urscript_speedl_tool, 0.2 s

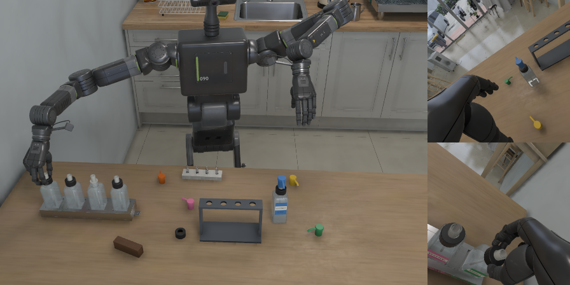R -616 987 1206, 0 100 1, -18 1 -98, 30, tips 14 24 124, 24 68 126, 6 69 126, -10 40 63, -21 40 57. L 279 827 1347, 0 100 0, -7 0 100, 96, tips 15 12 123, 21 -106 124, 4 -106 125, -13 -107 122, -28 -104 102. Base. Camera 2014, -1 57 82, 100 2 0

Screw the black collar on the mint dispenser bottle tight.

speedl(in_tool([-0.002, -0.002, 0.000, 0.00, -0.01, 1.65]), a=5) # right
rq_move(215) # right
set_thumb([0.002, 0.005, -0.004]) # right
set_index([-0.001, -0.012, -0.003]) # right
set_middle([0.003, -0.006, -0.003]) # right
set_ring([0.000, 0.000, -0.013]) # right
set_little([0.000, 0.000, -0.007]) # right
speedl(in_tool([0.000, 0.002, 0.000, 0.00, 0.00, 0.00]), a=5) # left
rq_move(0) # left
set_thumb([0.000, 0.000, 0.000]) # left
set_index([0.000, 0.000, 0.000]) # left
set_middle([0.000, 0.000, 0.000]) # left
set_ring([0.000, 0.000, 0.000]) # left
set_little([0.000, 0.000, 0.000]) # left
set_base([0.000, 0.000, 0.00])
